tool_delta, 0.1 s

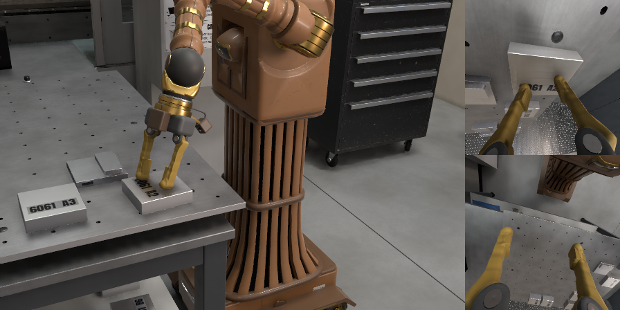R -247 218 1550, 0 100 0, 44 0 -90, 100. L -130 467 887, -24 90 -37, 83 0 -56, 42. Camera 511, 1 43 90, 100 -3 0

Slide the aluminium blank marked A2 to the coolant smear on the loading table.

R500500500 L505500509500500500501
